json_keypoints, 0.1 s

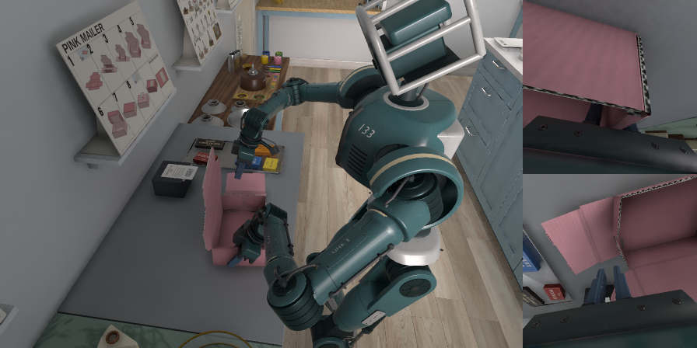R 443 -161 134, 29 4 -96, -1 100 4, 15. L 443 107 27, 55 0 -84, -2 100 -1, 23. Base. Camera 338 769 869, 2 -78 -62, -100 -3 0
{"right": {"points": [408.5, -166.1, 249.0, 443.7, -178.7, 133.6, 443.2, -143.6, 135.0]}, "left": {"points": [376.8, 106.8, 127.4, 442.4, 128.8, 26.9, 443.1, 85.5, 27.3]}, "base": [0.0, 0.0, 0.000]}

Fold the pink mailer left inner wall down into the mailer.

{"right": {"points": [419.1, -213.6, 266.8, 437.8, -221.4, 147.2, 437.3, -186.4, 150.0]}, "left": {"points": [375.5, 106.7, 122.6, 442.0, 122.2, 22.8, 442.6, 92.0, 23.0]}, "base": [-0.1, 0.0, 0.000]}
